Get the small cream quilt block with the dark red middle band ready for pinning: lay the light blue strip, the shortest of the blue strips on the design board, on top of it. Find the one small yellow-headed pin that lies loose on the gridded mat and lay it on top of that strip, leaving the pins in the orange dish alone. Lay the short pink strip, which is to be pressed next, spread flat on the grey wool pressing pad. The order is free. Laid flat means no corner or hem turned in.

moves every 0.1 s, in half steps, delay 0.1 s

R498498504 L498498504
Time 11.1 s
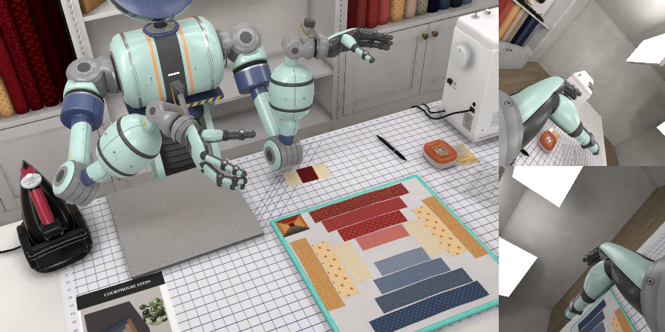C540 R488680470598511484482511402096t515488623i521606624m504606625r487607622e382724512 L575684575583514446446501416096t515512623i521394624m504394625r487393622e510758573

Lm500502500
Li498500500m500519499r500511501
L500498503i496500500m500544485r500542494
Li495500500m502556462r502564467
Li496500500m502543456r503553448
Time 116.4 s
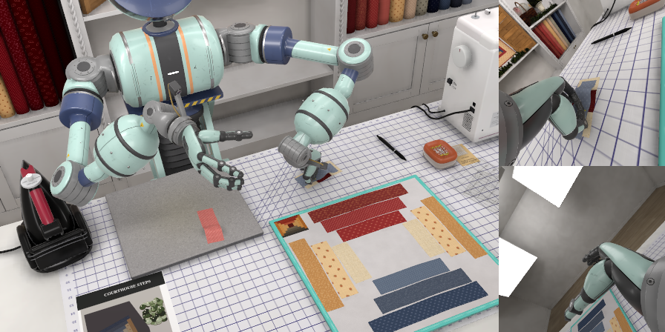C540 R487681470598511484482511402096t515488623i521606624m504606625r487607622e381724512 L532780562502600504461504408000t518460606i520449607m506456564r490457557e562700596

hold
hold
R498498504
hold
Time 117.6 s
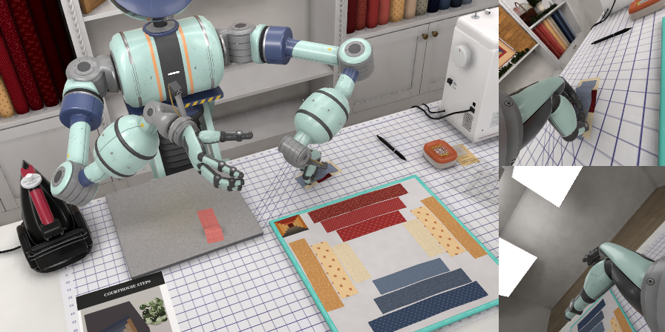C540 R487681470598511484482511402096t515488623i521606624m504606625r487607622e380724512 L531780562501600504461504408001t518465606i518441608m507457570r490459564e562700596

Lm500500502
Lt500501500m500500502r500500501
L500496503t500502500i500498500m500500502
L500488503t500504500i499496499m500500502
L500476503497498500500t500502500i499498500
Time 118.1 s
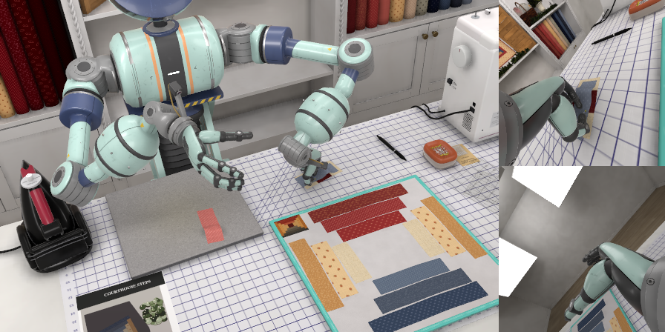C540 R487681470598511484482511402096t515488623i521606624m504606625r487607622e380724512 L532780562501600504461504408005t517468607i518438608m507457573r490459566e562700596

L500458503t500505501i499496500
L502440499494500495500t499507500i499494500e495460494
L504424495484502489500t499510500i499491499e494442499
L505420494476502485500t499510501i499489500e496446508
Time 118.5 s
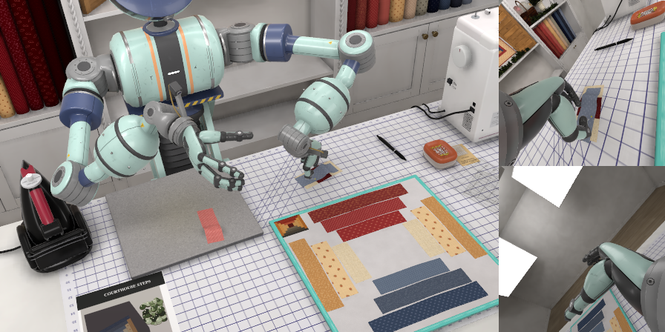C540 R487681470598511484482511402096t515488623i521606624m504606625r487607622e380724512 L532770561504600500461501408015t517474607i517433608m507457574r490459566e563695598

L506434495474500482500t498511503i498489503
L508446491471500482500t498511508i499491507
L509458488471500482500t498509508i499492509
L507464490471500482500i500495506
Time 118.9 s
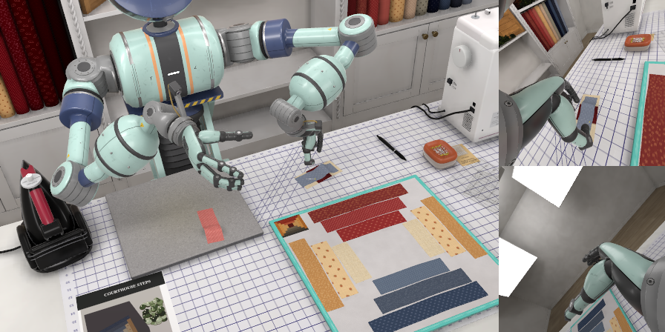C540 R487681470598511484482511402096t515488623i521606624m504606625r487607622e380724512 L534757558515597479460487409034t515487612i515419613m507457574r490459566e564686604

L506468491471500482500t499502502
L506472491471502482500
L507476490471502482500t501500500
L508478491470500480500
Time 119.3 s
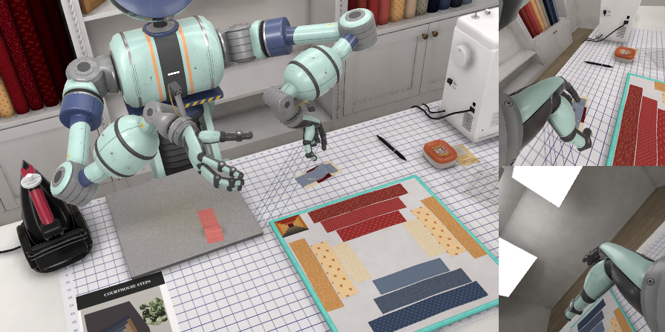C540 R487681470598511484482511402096t515488623i521606624m504606625r487607622e380724512 L536750554527587460457474414040t514491616i515416617m507457574r490459566e564683607

L508482491471500482500
L507484490474502482500e496496488
L506486491475500484500e494494485
L505488494479500486500
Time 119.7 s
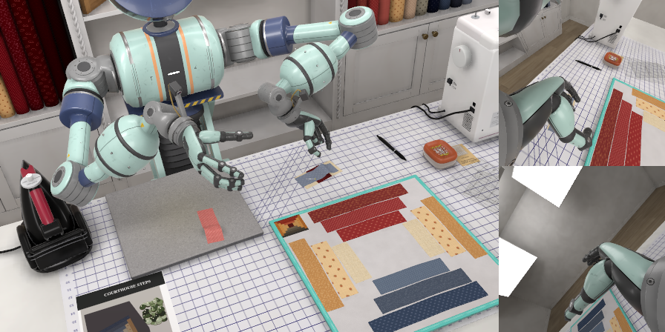C540 R487681470598511484482511402096t515488623i521606624m504606625r487607622e380724512 L539746551538573443452463421040t515491616i515416617m507457574r490459566e565682608

L502492496486500491500
L502494499491500494500
L500498500495500496500
hold
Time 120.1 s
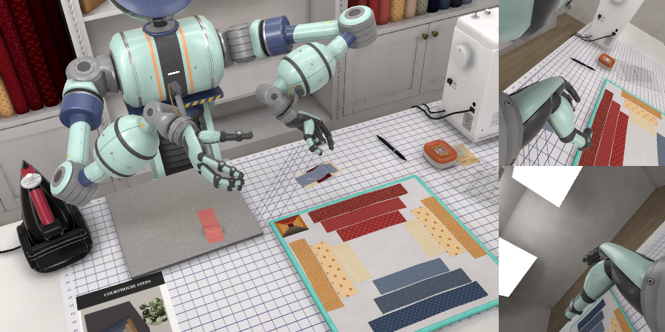C540 R487681470598511484482511402096t515488623i521606624m504606625r487607622e380724512 L540745550542565436450458424040t515491616i515416617m507457574r490459566e564682608

hold
L520496510
L546494518
L571492524
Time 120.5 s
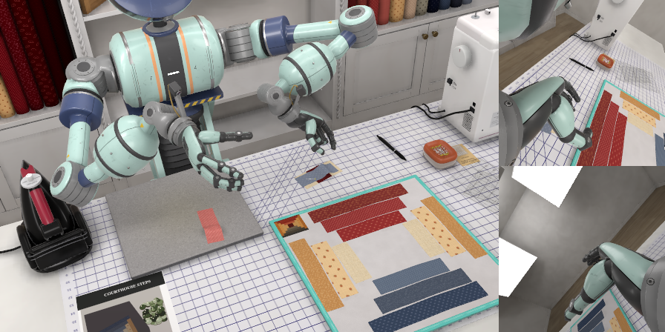C540 R487681470598511484482511402096t515488623i521606624m504606625r487607622e380724512 L541744550542564436449458425040t515491616i515416617m507457574r490459566e565682609

L585490526
L581490524
L567492522
L549492516
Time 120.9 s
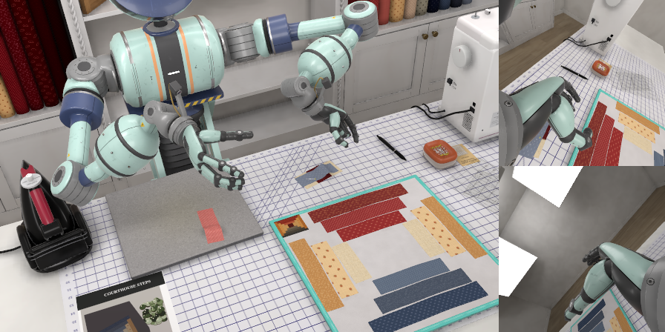C540 R487681470598511484482511402096t515488623i521606624m504606625r487607622e380724512 L559743554542565436449458425040t515491616i515416617m507457574r490459566e570688628

L536494511
L518496507
hold
hold
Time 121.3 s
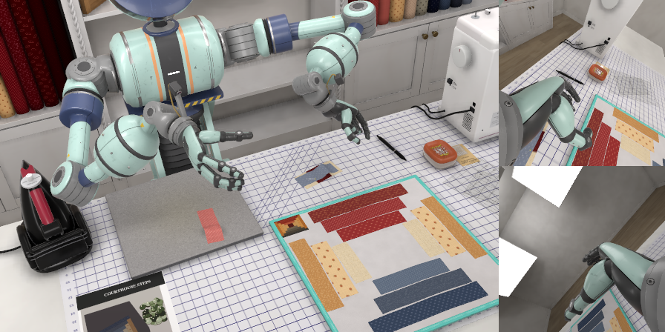C540 R487681470598511484482511402096t515488623i521606624m504606625r487607622e380724512 L565742556542565436449458425040t515491616i515416617m507457574r490459566e571692637

hold
L500498503
hold
hold
hold
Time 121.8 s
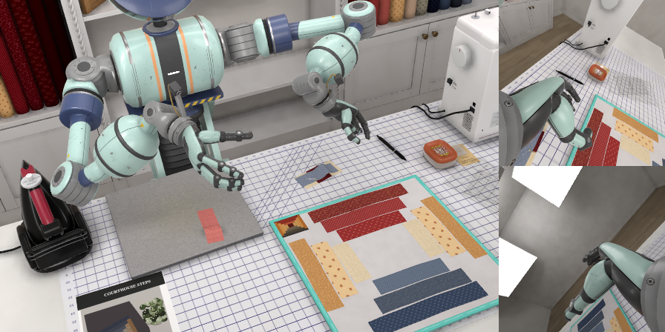C540 R487681470598511484482511402096t515488623i521606624m504606625r487607622e380724512 L565742556542564436449458425040t515491616i515416617m507457574r490459566e571692637

hold
hold
hold
hold
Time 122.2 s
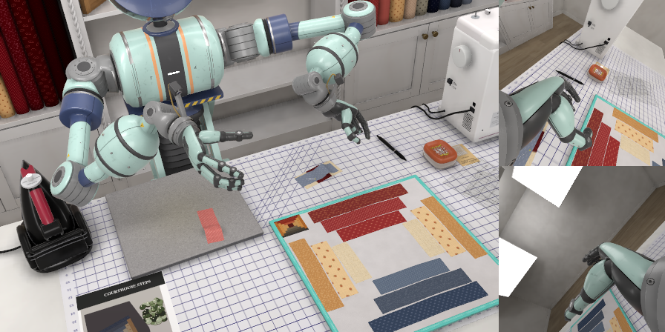C540 R487681470598511484482511402096t515488623i521606624m504606625r487607622e380724512 L565742556542564436449458425040t515491616i515416617m507457574r490459566e571692637

hold
hold
hold
hold
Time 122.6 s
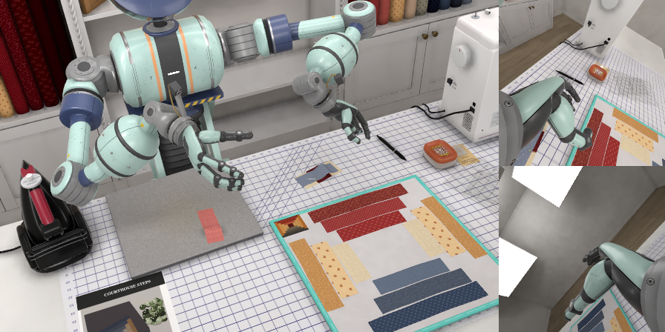C540 R487681470598511484482511402096t515488623i521606624m504606625r487607622e380724512 L565742556542564436449458425040t515491616i515416617m507457574r490459566e571692637

done
